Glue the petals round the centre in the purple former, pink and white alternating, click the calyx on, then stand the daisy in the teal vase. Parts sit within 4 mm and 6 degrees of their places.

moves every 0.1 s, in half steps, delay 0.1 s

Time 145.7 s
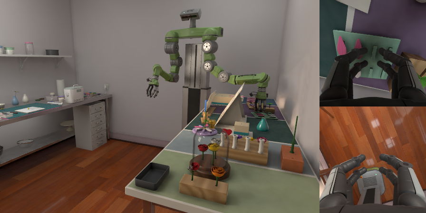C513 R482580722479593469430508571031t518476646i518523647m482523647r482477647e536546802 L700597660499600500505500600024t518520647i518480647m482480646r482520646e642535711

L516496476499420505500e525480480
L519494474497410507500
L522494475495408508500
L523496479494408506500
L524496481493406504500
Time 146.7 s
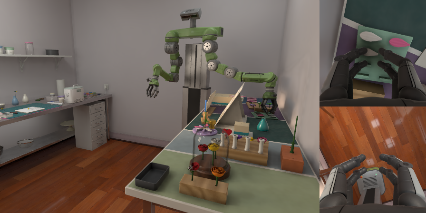C513 R482580722479593469430508571031t518476646i518523647m482523647r482477647e536546802 L713596648501599485400500496025t518520647i518480647m482480646r482520646e653526705

L525496492491406496500
L524494493492406495500e491504496
L520496495494408494500e491504494
L519496496494412494500e494498487
L517496497496424493500e498492485
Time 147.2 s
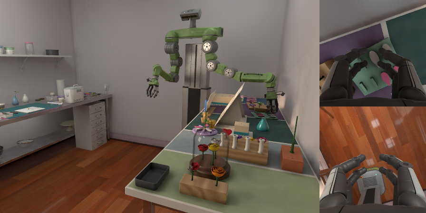C513 R482580722479593469430508571031t518476646i518523647m482523647r482477647e536546802 L720595646517598487439500421025t518520647i518480647m482480646r482520646e651526704

L511498498499440494500e500492484
L506496499498458497500e502494487
L503496501499474498500
L501496502499488498500
hold
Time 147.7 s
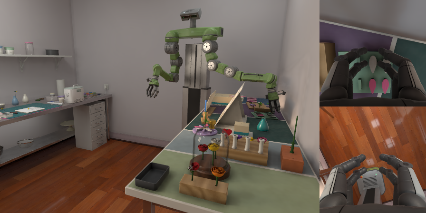C513 R482580722479593469430508571031t518476646i518523647m482523647r482477647e536546802 L723595645525597495478500403025t518520647i518480647m482480646r482520646e651524701

hold
hold
L499504503
L498512501
L498520501
L500524500500502500500
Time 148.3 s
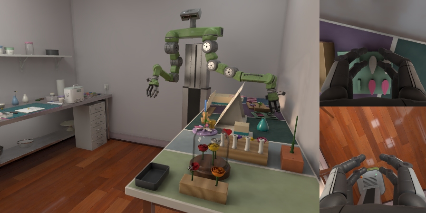C513 R482580722479593469430508571031t518476646i518523647m482523647r482477647e536546802 L723596645525597494478500402025t518520647i518480647m482480646r482520646e651524701

L499520503
L499512503
hold
hold
Lt500497500i500503500m500502500r500498500
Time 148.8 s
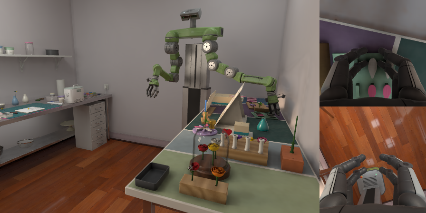C513 R482580722479593469430508571031t518476646i518523647m482523647r482477647e536546802 L723601645525597494477500403025t518520647i518480647m482480646r482520646e652525700

Lt500498499i500503499
Lr500497499
Lt500498500i500503500m500503500r500497500
Lt500499500i500501500m500502499
Li500501500r500499500
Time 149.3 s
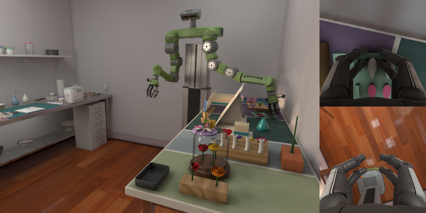C513 R482580722479593469430508571031t518476646i518523647m482523647r482477647e536546802 L723601645525597494477500403018t518517646i518483646m482482647r482518646e652525701

hold
Lm500501500
hold
hold
hold
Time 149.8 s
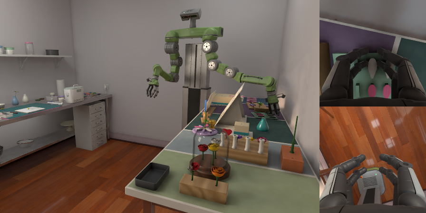C513 R482580722479593469430508571031t518476646i518523647m482523647r482477647e536546802 L723601645525597494477500403018t518517646i518483646m482482646r482518646e652525701

hold
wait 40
L498494501
L498488501
L499482503
L498478504500502500500
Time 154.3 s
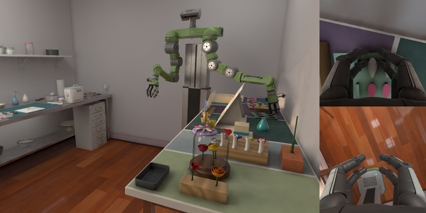C513 R482580722479593469430508571031t518476646i518523647m482523647r482477647e536546802 L723599645525597494477500403018t518517646i518483646m482482646r482518646e652525701

L492470502502510499500
L483460503504522500500
L472450503508538502500
L460442503511550503500
L451430504513566502500
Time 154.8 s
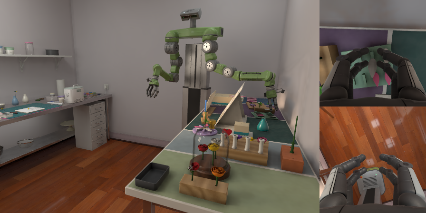C513 R482580722479593469430508571031t518476646i518523647m482523647r482477647e536546802 L718589645523597493457504410018t518517646i518483646m482482646r482518646e648524703

L444420504515578502500
L439416504518582499500
L437414503519584496500e468490510
L437414503517584494500e470492509
L438412505516584492500e475490508
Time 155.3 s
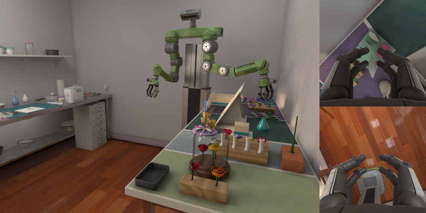C513 R482580722479593469430508571031t518476646i518523647m482523647r482477647e536546802 L703568646520598492409516463018t518517646i518483646m482482646r482518646e640522707

L438414505514584492500
L438414505512584488500
L436414506509584488500
L436414506508584486500
L439416507505582485500
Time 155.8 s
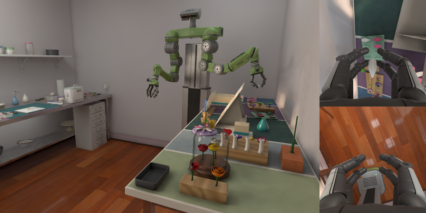C513 R482580722479593469430508571031t518476646i518523647m482523647r482477647e536546802 L686544646523596485412527540018t518517646i518483646m482482646r482518646e632519711

L443422506502578487500e482488513
L451434504500566488500e490494506
L463448504499552491500e493492504
L476464503500536496500e496488505
L485478502499522498500e497490502
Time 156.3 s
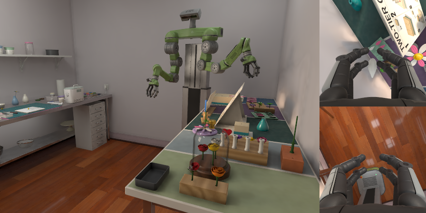C513 R482580722479593469430508571031t518476646i518523647m482523647r482477647e536546802 L673527646522593471454536582018t518517646i518483646m482482646r482518646e627517714

L492490502e498494501
L497496502500502500500e500496500
Le499498498
hold
hold
B504499499
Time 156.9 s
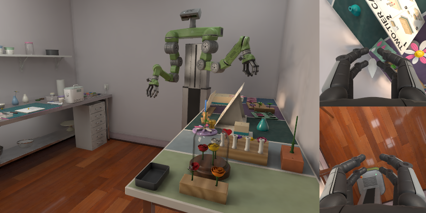C513 R482580722479593469430508571031t518476646i518523647m482523647r482477647e536546802 L671525646520593470460536584018t518517646i518483646m482482646r482518646e626516715

B511497498
B520494496
B528491494
B536489492
B542488491
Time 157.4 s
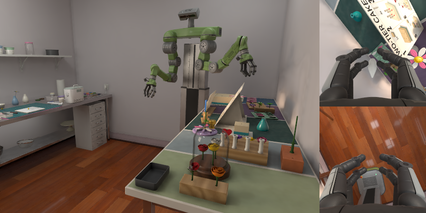C513 R474579718478593469431508572031t518476646i518523647m482523647r482477647e530546798 L662525639519593470461536585018t518517646i518483646m482482646r482518646e619516709

B547486490
B552484490
B555483489
B558483488
B558483487
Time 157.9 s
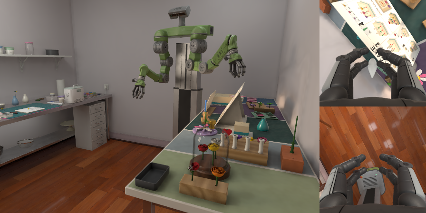C513 R449580704477593470434508575031t518476646i518523647m482523647r482477647e509546783 L634525618519593469464536586018t518517646i518483646m482482646r482518646e595516691

L498498501 B559482487
B558482488
B557483488
B554484489
B549485490
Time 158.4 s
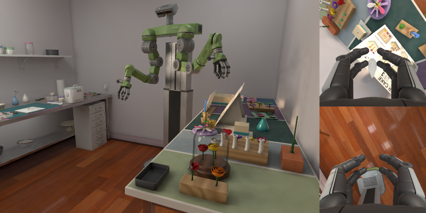C513 R419580690476593471437508578031t518476646i518523647m482523647r482477647e483546765 L600525595517593468469536588018t518517646i518483646m482482646r482518646e565516669

B543487491
B537489492
B530491493
B523493495
B515496497
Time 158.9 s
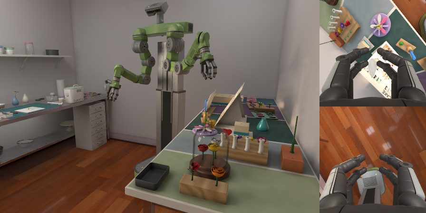C513 R399580681476593472440508579031t518476646i518523647m482523647r482477647e465546754 L577525581516593468471536589018t518517646i518483646m482482646r482518646e543516656

hold
hold
hold
hold
hold
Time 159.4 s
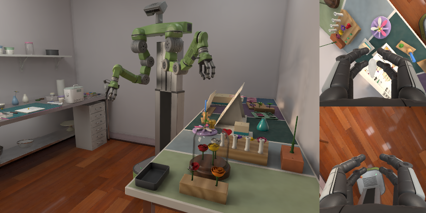C513 R398579680475593472440508580031t518476646i518523647m482523647r482477647e462546752 L575525580516593468472536589018t518517646i518483646m482482646r482518646e539516653

hold
hold
hold
hold
hold
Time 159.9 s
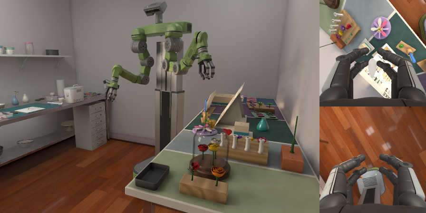C513 R397580680475593472440508580031t518476646i518523647m482523647r482477647e462546752 L574525579516593468472536589018t518517646i518483646m482482646r482518646e539516653

L500508504501506502500
L496520505502514503500
L490542503506528506500
L488562503507542508500
L486584504512554509500
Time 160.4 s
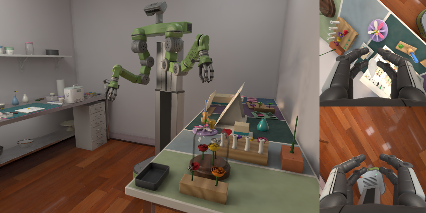C513 R397580680475593472440508580031t518476646i518523647m482523647r482477647e462546752 L573532579508595469485532593018t518517646i518483646m482482646r482518646e540518654

L484602505515566510500
Re500502500 L481610504518572510500e507518496
L483612503520572506500e506510487
L483614503520574502500e505514478
Re499500498 L481612500519574500500e505524469
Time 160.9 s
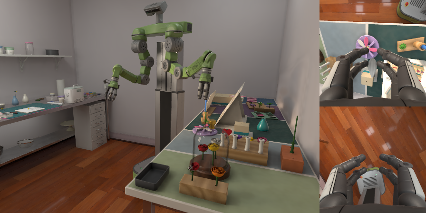C513 R398580680475593472440508580031t518476646i518523647m482523647r482477647e462546752 L568561580486598488542517589018t518517646i518483646m482482646r482518646e542524653

L481610500520572498500
L483604499517570494500
L486590499515560493500
L488572500510548494500
L491548501506534494500
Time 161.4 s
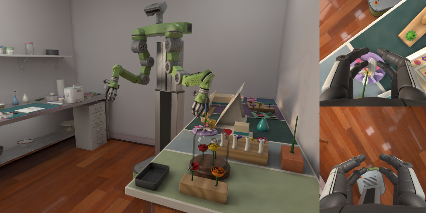C513 R398580680475593472440508580031t518476646i518523647m482523647r482477647e461546752 L564589580488598514587503549018t518517646i518483646m482482646r482518646e542532644

L495526503502520496500
L498510504
L499502503499502498500
hold
hold
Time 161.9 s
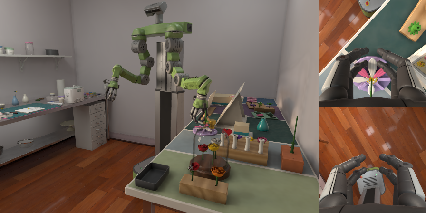C513 R397580680475593472440508580031t518476646i518523647m482523647r482477647e462546752 L563595580493598517593500537018t518517646i518483646m482482646r482518646e541536642

L501502497
L504506491
L504514488498502501500
L505518485
L503516489
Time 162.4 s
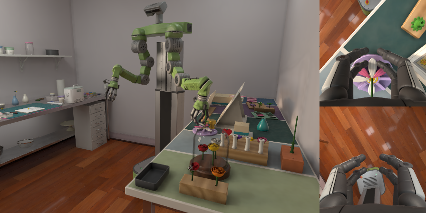C513 R397580680475593472440508580031t518476646i518523647m482523647r482477647e461546752 L564597578493598517593501536018t518517646i518483646m482482646r482518646e542536640

L501508495
hold
hold
Lt500501500i500499500m500500499r500500499
Lt500503500i500497500m500498500r500502500
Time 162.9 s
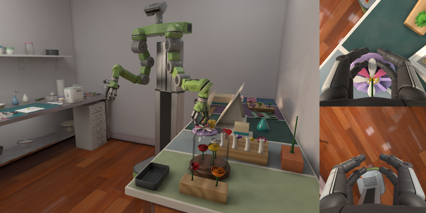C513 R397580680475593472440508580031t518476646i518523647m482523647r482477647e461546752 L564599576493598517593501536018t518517646i518483646m482482646r482518646e542536638

Lt500504501i500495501m500497501r500503501
Lm500497501r500503501
hold
Lt500501500r500503500
Lm500497500
